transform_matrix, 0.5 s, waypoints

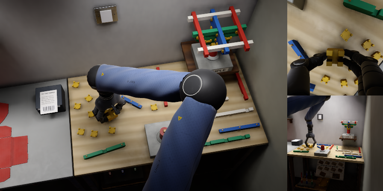R 692 54 42, -1 2 -100, -75 66 2, 44, tips 0 -34 176, 15 32 178, -15 32 178. Base. Camera 169 -286 1343, 44 15 -88, 30 -95 -1
matrix: -0.659 -0.752 -0.006 0.692 -0.752 0.659 0.018 0.054 -0.009 0.017 -1.000 0.042; gripper: 0.044; thumb: 0.000 -0.034 0.176; index: 0.015 0.032 0.178; middle: -0.015 0.032 0.178
base: 0.000 0.000 0.000

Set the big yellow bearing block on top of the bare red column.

matrix: -0.788 -0.616 -0.007 0.670 -0.616 0.788 0.018 -0.107 -0.005 0.018 -1.000 0.134; gripper: 0.029; thumb: 0.000 -0.027 0.175; index: 0.015 0.026 0.177; middle: -0.015 0.026 0.177
